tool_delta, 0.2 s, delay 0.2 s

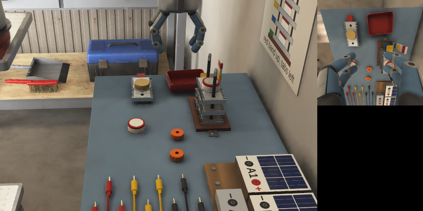R 50 438 958, 1 100 0, 100 -1 8, 66, tips 19 -41 146, 18 41 146, -18 41 146, -18 -41 146. Camera 1455, 1 54 84, 100 -1 0

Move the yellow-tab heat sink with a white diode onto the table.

R448571489500500500501t500500500i500500500m500500500r500499500
